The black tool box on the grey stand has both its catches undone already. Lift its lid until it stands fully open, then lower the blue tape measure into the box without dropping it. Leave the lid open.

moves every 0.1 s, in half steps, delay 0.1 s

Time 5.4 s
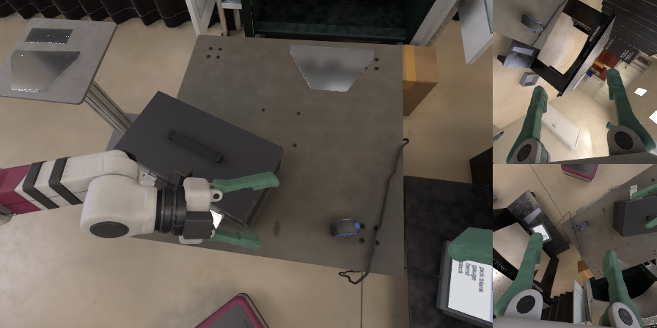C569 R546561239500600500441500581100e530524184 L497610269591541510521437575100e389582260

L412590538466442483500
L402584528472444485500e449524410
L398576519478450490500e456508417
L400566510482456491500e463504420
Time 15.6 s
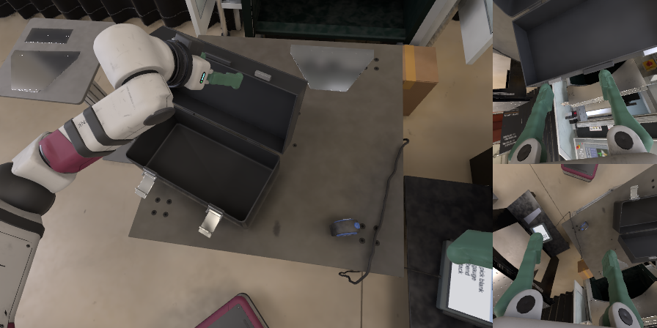C569 R545560239500600500441500581100e530525184 L478608337539575553421498561078e412587271

L568552435498528500500
L566552433498528500500
L564552432498528498500
L564552434498526498500
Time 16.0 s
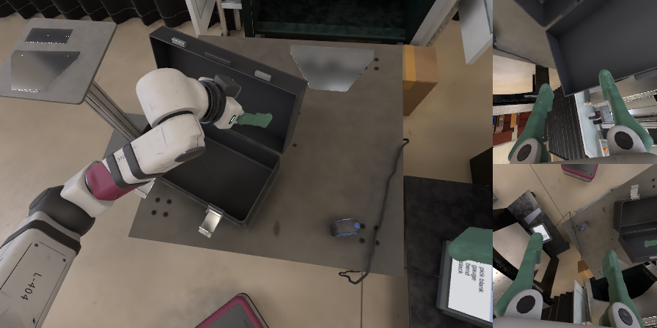C569 R546561239500600500441500581100e530525184 L493620323548577543435498576078e421601265

L562554436498524500500
L562556436498524500500
L562556434500524498500
L562554434500524500500
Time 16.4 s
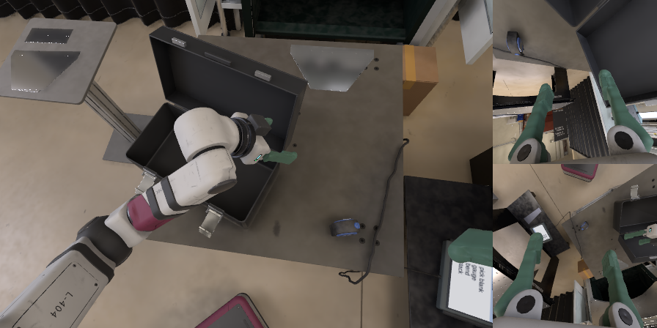C569 R546561239500600500441500581100e530525184 L507632309555577531451500587078e432614255

L560552433498524500500
L558552433498522500500
L557554431500522500500
L559552431500522502500
